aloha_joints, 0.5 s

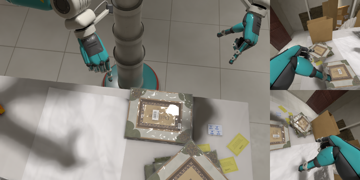R joints -22 64 18 132 43 -71 42, 282 -276 342, 1 0 -100, 98 -18 1, 47, tips 10 -8 81, 10 69 82, 4 29 49, -7 26 44, -14 26 40. L joints 49 8 -28 65 63 -66 7, 426 -19 346, -26 -59 -77, -91 43 -1, 47, tips 10 8 81, 10 -69 82, 4 -29 50, -7 -26 44, -14 -25 40. Torso joints 553. Camera 548 -388 849, -31 24 -92, 62 79 0
[0.849, 0.140, -0.482, 1.131, 1.099, -1.159, 0.124, 0.74, 0.010, 0.008, 0.081, 0.010, -0.069, 0.082, 0.004, -0.029, 0.050, -0.007, -0.026, 0.044, -0.014, -0.025, 0.040, -0.385, 1.122, 0.316, 2.298, 0.743, -1.244, 0.741, 0.74, 0.010, -0.008, 0.081, 0.010, 0.069, 0.082, 0.004, 0.029, 0.049, -0.007, 0.026, 0.044, -0.014, 0.026, 0.040, 0.553]

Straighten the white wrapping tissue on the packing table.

[0.853, 0.143, -0.471, 1.164, 1.086, -1.178, 0.145, 0.74, 0.010, 0.008, 0.081, 0.010, -0.069, 0.082, 0.004, -0.028, 0.050, -0.007, -0.026, 0.044, -0.014, -0.025, 0.040, -0.375, 1.096, 0.350, 2.316, 0.754, -1.279, 0.717, 0.74, 0.010, -0.008, 0.081, 0.010, 0.069, 0.082, 0.005, 0.029, 0.049, -0.006, 0.026, 0.044, -0.014, 0.026, 0.040, 0.501]
